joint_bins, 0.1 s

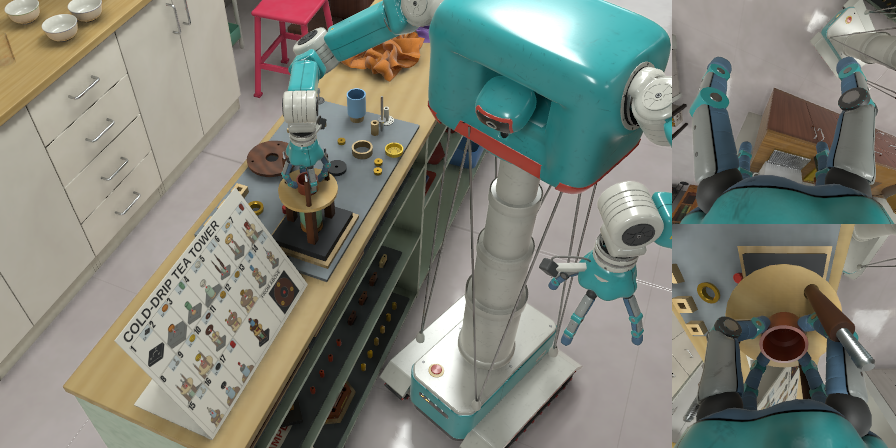R joints 24 53 -27 117 60 -104 -20, 376 -327 991, 1 0 -100, 40 92 0, 44, tips 0 -29 123, 29 0 123, 0 29 123, -29 0 123. L joints 58 82 -38 108 98 -105 131, 405 399 1213, 0 0 -100, 0 -100 0, 126, tips 0 73 123, 73 0 123, 0 -73 123, -73 0 123. Torso joints 597. Base. Camera 1105 620 2118, -44 -52 -73, -73 69 -5

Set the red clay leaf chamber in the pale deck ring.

127 127 130 128 127 126 127 61 128 121 131 137 128 132 128 137 132 118 128 132 128 128 128 128 128 128 128 255 128 128 128 128 128 128 128 128 128 128 128 128 128 128 128 128
